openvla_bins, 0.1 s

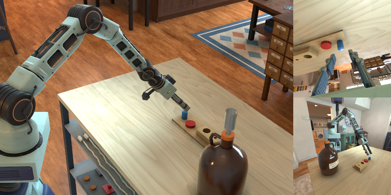R 150 27 1864, 55 47 68, -49 -48 73, 48. Camera 1138, 2 -83 -55

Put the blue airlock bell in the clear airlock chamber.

129 132 131 128 128 128 88
